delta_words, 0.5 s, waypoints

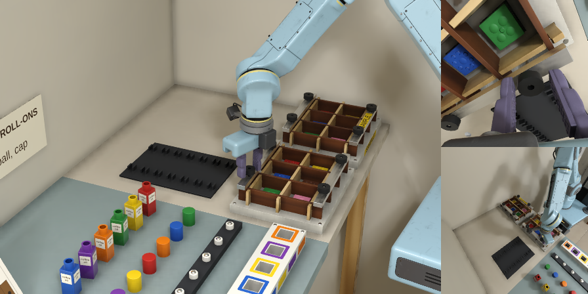R 78 774 1335, 0 100 0, -73 0 -68, 34. Camera 855, 0 48 88, 100 -1 0

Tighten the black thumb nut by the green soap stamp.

R left 12 down 1 away 2 ccw 50 close 33
